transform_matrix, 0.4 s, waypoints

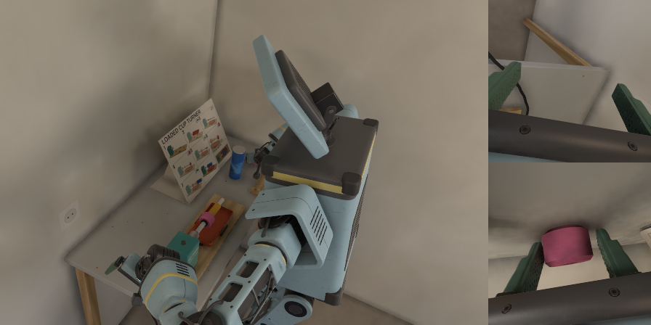R 343 -524 19, 41 -65 -65, 84 54 0, 62. L 380 399 149, 55 2 -83, 83 11 55, 110. Base. Camera -65 911 1135, 24 -76 -61, -90 -40 14
right matrix: -0.349 0.844 0.407 0.343 0.544 0.536 -0.645 -0.524 -0.763 -0.004 -0.646 0.019; gripper: 0.062
left matrix: -0.103 0.829 0.550 0.380 0.994 0.108 0.025 0.399 -0.039 0.549 -0.835 0.149; gripper: 0.110
base: 0.000 0.000 0.000

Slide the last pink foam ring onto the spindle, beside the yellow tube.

right matrix: -0.344 0.844 0.411 0.343 0.546 0.536 -0.644 -0.524 -0.764 0.003 -0.645 0.019; gripper: 0.058
left matrix: -0.108 0.830 0.548 0.380 0.993 0.112 0.025 0.398 -0.040 0.547 -0.836 0.149
base: 0.000 0.000 0.001
